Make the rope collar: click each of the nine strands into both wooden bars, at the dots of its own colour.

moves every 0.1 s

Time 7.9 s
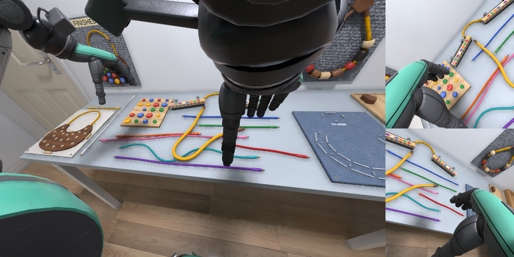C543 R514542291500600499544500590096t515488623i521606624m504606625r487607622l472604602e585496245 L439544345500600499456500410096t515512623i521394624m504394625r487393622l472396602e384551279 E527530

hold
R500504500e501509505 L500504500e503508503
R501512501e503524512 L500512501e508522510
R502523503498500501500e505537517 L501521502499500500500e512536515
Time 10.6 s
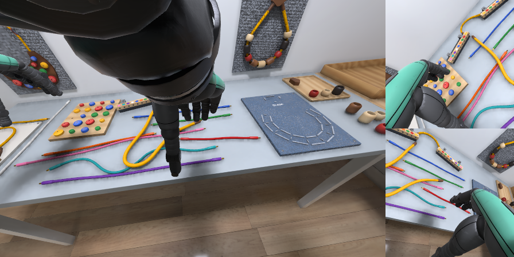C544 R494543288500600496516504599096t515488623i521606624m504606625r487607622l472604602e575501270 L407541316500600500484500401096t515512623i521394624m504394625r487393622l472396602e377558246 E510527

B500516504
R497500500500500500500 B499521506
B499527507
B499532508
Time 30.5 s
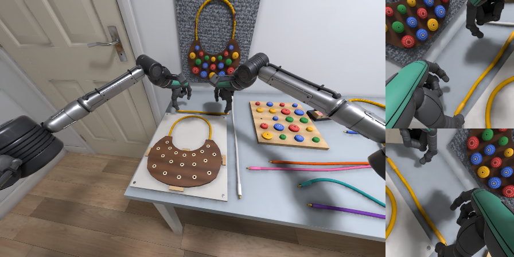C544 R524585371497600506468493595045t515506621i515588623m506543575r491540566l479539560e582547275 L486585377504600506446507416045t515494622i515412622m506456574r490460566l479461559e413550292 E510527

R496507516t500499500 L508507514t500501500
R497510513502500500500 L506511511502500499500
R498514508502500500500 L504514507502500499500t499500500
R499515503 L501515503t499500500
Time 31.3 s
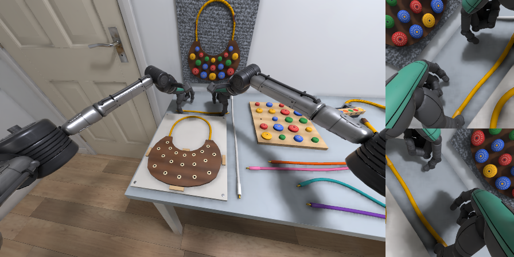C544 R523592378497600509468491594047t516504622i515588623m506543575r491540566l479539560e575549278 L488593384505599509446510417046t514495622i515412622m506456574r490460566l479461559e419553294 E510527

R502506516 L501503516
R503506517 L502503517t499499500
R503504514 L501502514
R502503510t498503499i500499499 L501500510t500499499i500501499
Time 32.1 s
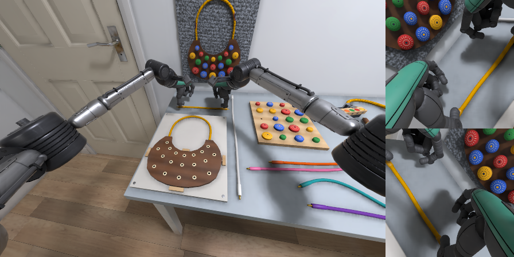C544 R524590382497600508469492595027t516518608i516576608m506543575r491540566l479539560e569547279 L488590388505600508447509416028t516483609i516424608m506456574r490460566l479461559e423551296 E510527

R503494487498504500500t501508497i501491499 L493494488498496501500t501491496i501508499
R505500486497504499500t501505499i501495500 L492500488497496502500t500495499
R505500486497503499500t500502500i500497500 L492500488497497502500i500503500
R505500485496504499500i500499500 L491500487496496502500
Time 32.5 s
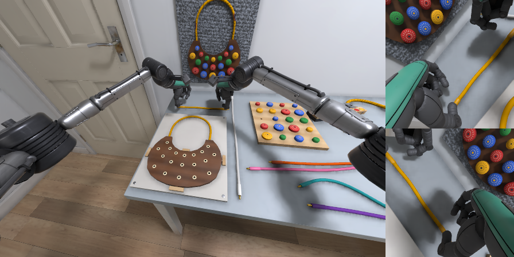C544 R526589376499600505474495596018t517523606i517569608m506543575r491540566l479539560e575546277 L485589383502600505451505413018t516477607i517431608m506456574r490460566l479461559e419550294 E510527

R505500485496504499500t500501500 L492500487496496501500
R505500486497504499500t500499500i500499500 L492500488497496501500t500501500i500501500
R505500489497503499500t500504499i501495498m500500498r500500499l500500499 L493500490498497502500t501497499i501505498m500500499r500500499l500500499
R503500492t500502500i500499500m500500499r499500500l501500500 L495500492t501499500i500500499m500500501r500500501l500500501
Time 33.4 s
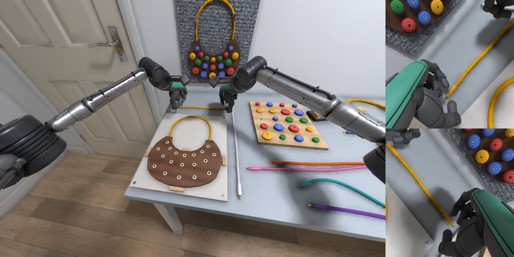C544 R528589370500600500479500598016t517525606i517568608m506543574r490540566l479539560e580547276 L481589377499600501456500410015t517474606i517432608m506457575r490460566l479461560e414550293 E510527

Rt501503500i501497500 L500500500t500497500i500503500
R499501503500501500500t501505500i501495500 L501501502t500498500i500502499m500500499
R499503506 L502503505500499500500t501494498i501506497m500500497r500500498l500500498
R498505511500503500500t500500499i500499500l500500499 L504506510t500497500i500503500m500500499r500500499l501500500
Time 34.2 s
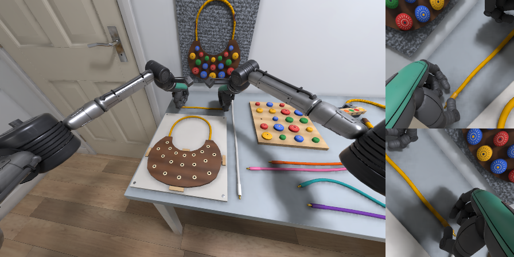C544 R527594377500600499485501599006t518531605i518561606m506543573r490540565l479539559e572547278 L483594384499600500459500409007t517469606i518437607m506457574r490460566l478461560e421551295 E510527

R499510502m500500501 L501511502t500500501i500499500m500500501r499500500l501500500
R500510500 L500511500t500502501m500500501r500500501
R500509500500501500500 L500509500i499496502l500500501
R500507500 L500507499
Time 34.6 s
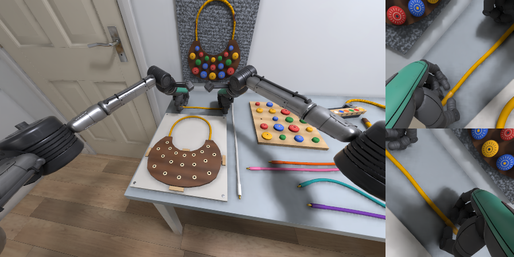C544 R527597377500600500486500599008t517530606i518563607m506544574r490540566l478539560e571549278 L483598384499600500459500409008t517469606i518437607m506457574r490460566l479461559e421552295 E510527

R500506500 L501505500
Ri499501501
Rt500500501i499501502
hold
Li500499501
hold
Ri499501502 L500504500
R500505499 L500506501
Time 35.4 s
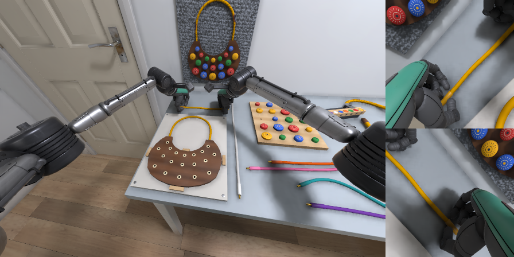C544 R527598378500600500486500599008t517531606i518563607m506544574r490540566l478539560e571549279 L484598384500600501459501409008t517470606i518437607m506457574r490460566l478461559e422553295 E510527

Rt500505500i500496501 Lt500495500i500504501
R500506499
L499506500i500504501
Ri500496500 Li500504501
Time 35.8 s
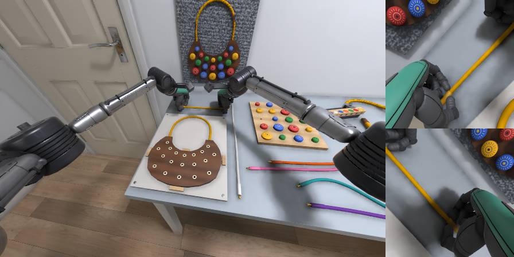C544 R527597378500600500486500599002t517535606i518561607m506543574r490540566l478539560e571549279 L484598385500600501459501409002t517465606i518440607m506457574r490460566l478461559e422553295 E510527

Ri500496501 Li500504501
Rt500501500 Lt500498501i500504501
Rt501499500i500499500 Lt500500499i500502499r500500499
Rt501505497i501494497m500500498r500501498l501500498 Lt501493496i501508496m500500497r500500497l501500498
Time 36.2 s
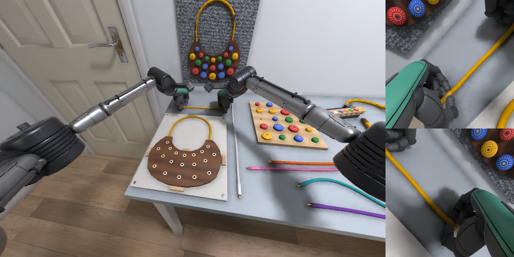C544 R527597378500600500486499599001t517535606i518559607m506543574r490540566l478539560e571549279 L484598385500600501459501409000t517465606i518442608m506457574r490460566l478461559e422553295 E510527

Rt502510494i502490494m500500497r500500497 Lt502488493i503512493
Rt501511494i502489495m500500497l501500497 Li502512494m500500497r500500497l501500497
Rt502511495i502489496m500500497r500500497l501500497 Lt502489494i501511495m500500497r500500497
Rm500500497r500500497 Li496509496m500500497r500500497l500500498
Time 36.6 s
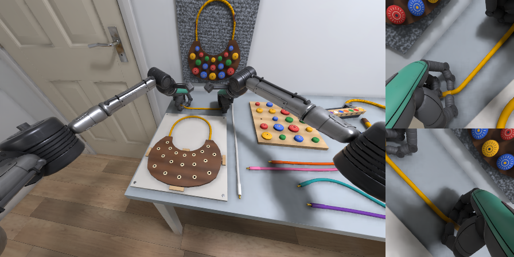C544 R527598378500600500486500599000t518538604i519557606m506543571r490540563l479539557e571549279 L484599385500600501459501409000t517463604i526445605m506457571r490460563l479460556e422553295 E510527

Rt501511495i502489495m500500497r500500497l501500498 Lm500500497r500500497l500500498
Rm500500497r500500497l500500498 Li498510495m500500497r500500497l500500498
Ri502488494m500500497l500500498 Lt503488495i502511495m500500497l500499498
Rm500500497r500501497l500500498 Lm500500497r500499497l500499498
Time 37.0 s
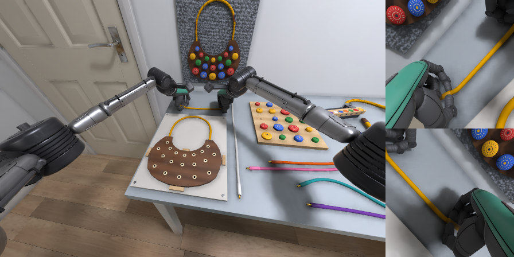C544 R527598378500600500486500599000t518538605i519557606m506544567r490540559l479539554e571549279 L484599385500600501459501409000t517463604i522444606m506457567r491460559l479460554e422553295 E510527

hold
Rm500501498l500501498 Lt503488494i501511494m500499498l500499498
Lm500499498r499499499
Rm500501498r499501499
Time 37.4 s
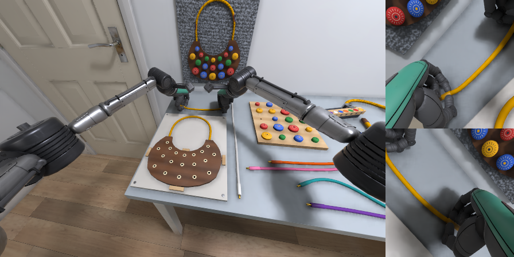C544 R527598378500600500486500599000t518538605i519557606m506544564r491541557l479540552e571549279 L484598384500600501459501409000t516463605i519444606m506456564r490459557l478459552e422553295 E510527

hold
Rt502514492i503486492r499501499l500501500 L498505501t504485492i503514493m500499500r500498499
R501502500t503521486i504480487r500502499 L498502501t505478486i505519487
R501497499t504522485i505479486l500501500e503495500 L498497501t505477485i505520486
R501487498500499500500i505479485e506491500 L499488499499500500500i505521486
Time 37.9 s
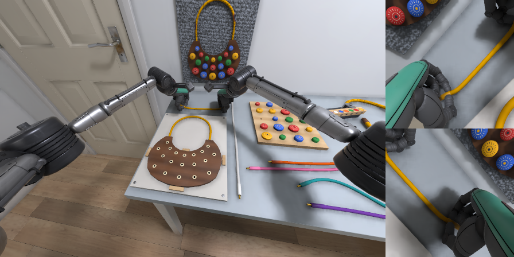C544 R527597377500600500486500599000t517538605i519556607m506545563r490543556l478541551e571549278 L484598384499600500459500409000t516462605i519444606m506455563r490457556l478459551e422553295 E510527

R501476496t504522485i505478484 L501476496500501499500i505521485
R501463491501497501500t504523484 L505464490501503498500t505477485m500500499e491486500
R502459485502495502500 L509459484502505497500e488486499
R502460483503492504500 L511460481502508496500
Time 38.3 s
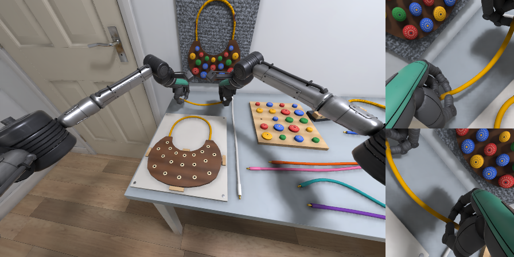C544 R528585374499600502482498598000t517539605i519556607m506545563r490543556l478541551e577544277 L486586381502600502456502410000t516462605i519444607m506455563r490457556l478459551e418548295 E510527

R502467482504490505500 L513466480502510495500t505477484i505522484
R502480483505487506500 L512480482503513493500
R502492484506484507500 L510491483504516491500
R502499485507483508500 L509499484505518490500
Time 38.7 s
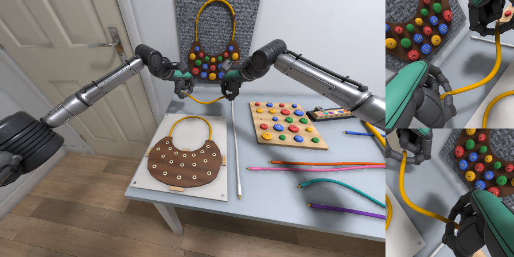C544 R528575368490599508466489593000t517539605i519556607m506545563r490543556l478541551e588545272 L491576374512599505441511420000t515462605i519445608m506455562r490457556l478459551e413548293 E510527

R502500486507483508500 L509500485505518490500
R502500486507483508500 L510500485505518490500
R502501486507483509500 L510500485505518490500t506476484i505523483
R502501486507482509500e513513486 L510501485504518490500
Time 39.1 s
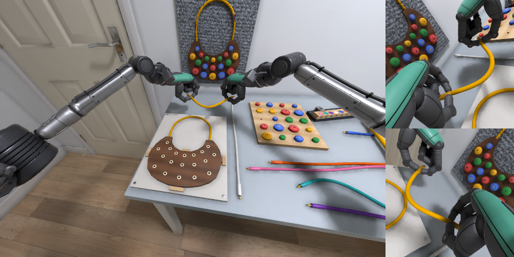C544 R528575362476596514447475581000t517539605i519556607m506545563r490543556l478541551e596552266 L495576368527596508426525438000t515462605i519445608m506455562r490457556l478459551e409554289 E510527

R502501487507482508500 L509501485504518490500
R502500487508482508500 L509500485505518490500
R502501486507483508500 L510501485505518490500
R502501484507483508500 L511501484505518490500
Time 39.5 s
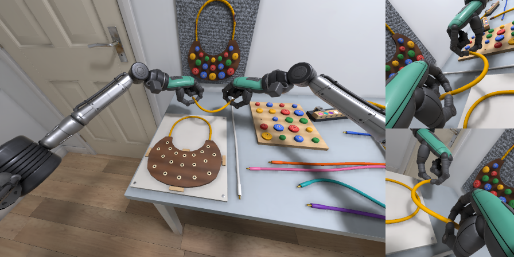C544 R529575357462591517433461563000t517539605i519556608m506545563r490543556l478541551e599558261 L500576361541591505417540460000t515462606i519445608m506455562r490457556l478459551e409559287 E510527

R502501483507482508500 L512501482505518490500
R502501482507482508500 L513500480505518490500e508512499
R502500482507484507500 L513500480504517491500
R502500485505488506500 L510500484503513493500
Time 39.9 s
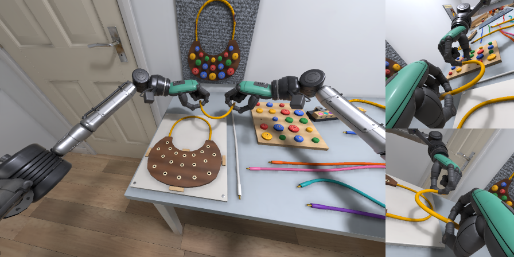C544 R529575350449585515425448541000t517539605i519556608m506545563r490543556l478541551e599564258 L505576354554584500417553483000t515462606i519445608m506455562r490457556l478459551e412565286 E510527

R501500490504491504500 L507501489502509495500
R500500495 L504500495
L501500498
hold
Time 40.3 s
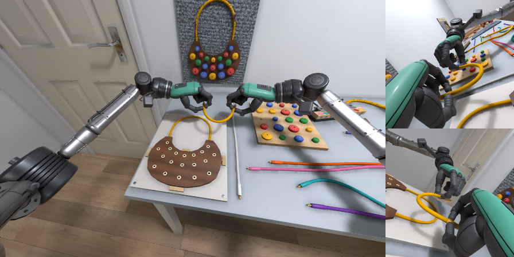C544 R529575347445582514424444533000t517539605i519556608m506545563r490543556l478541551e598566257 L508576351557582497418557491000t515462606i519445608m506455562r490457556l478459551e414567286 E510527

hold
hold
hold
hold
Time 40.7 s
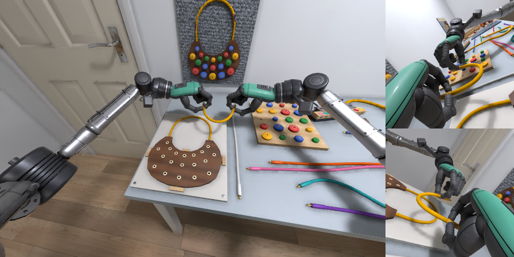C544 R529575347445582514424444533000t517539605i519556608m506545563r490543556l478541551e598566257 L507576351557582497418557491000t515462606i519445608m506455562r490457556l478459551e414567286 E510527

hold
hold
hold
Lt506476482i506524481
hold
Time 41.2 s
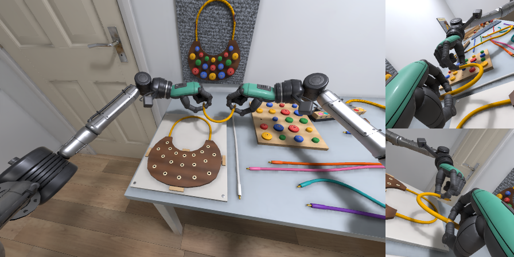C544 R529575347445582514424444533000t517539605i519556608m506545563r490543556l478541551e598566257 L507576351557582497418557491000t515462606i519445608m506455562r490457556l478459551e414567286 E510527

hold
hold
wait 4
B500496500
B501489500
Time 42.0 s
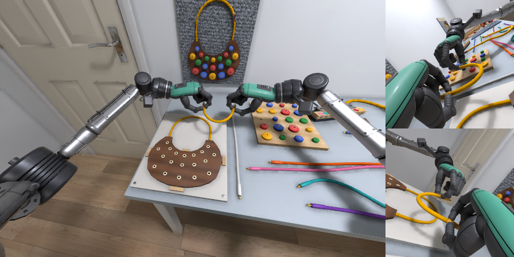C544 R529575347445582514424444534000t517539605i519556608m506545563r490543556l478541551e598566257 L508576351557582497418557491000t515462606i519445608m506455562r490457556l478459551e414567286 E510527

B502481500
B502473501
B503465501
B503458501
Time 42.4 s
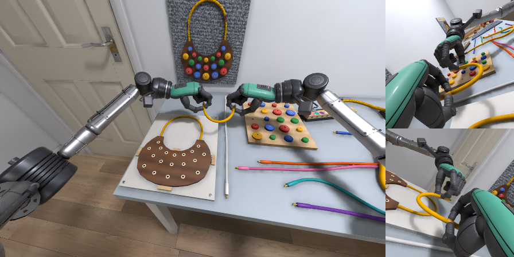C544 R529575347445582514424444534000t517539605i519556608m506545563r490543556l478541551e598566257 L508576351557582496418557491000t515462606i519445608m506455562r490457556l478459551e414567286 E510527

B504452500
B504446501
B505440501
B506435501
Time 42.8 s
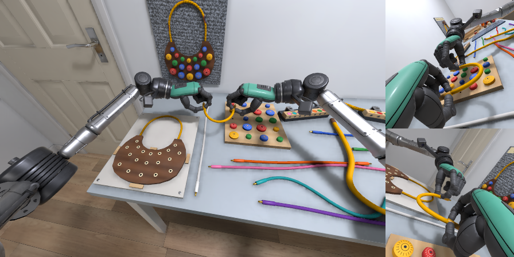C544 R529575347445582514424444533000t517539605i519556608m506545563r490543556l478541551e598566257 L508576351557582497418557491000t515462606i519445608m506455562r490457556l478459551e414567286 E510527

B506431501
B506428501
B506425501
B506423501
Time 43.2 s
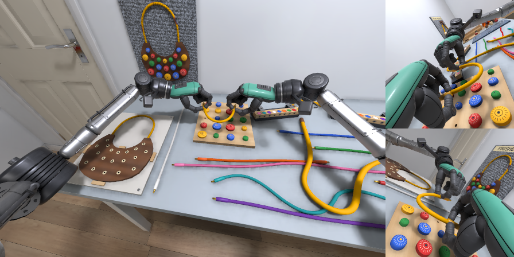C544 R529575347445582514424444534000t517539605i519556608m506545563r490543556l478541551e598566257 L507576351557582497418557491000t515462606i519445608m506455562r490457556l478459551e414567286 E510527

B506422502
B506423501
B507424501
B507425501
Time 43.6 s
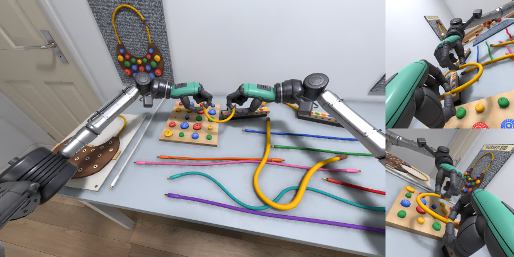C544 R529575347445582514424444533000t517539605i519556608m506545563r490543556l478541551e598566257 L507576351557582497418557491000t515462606i519445608m506455562r490457556l478459551e414567286 E510527

B506427502
B505430501
B505435501
B505439501
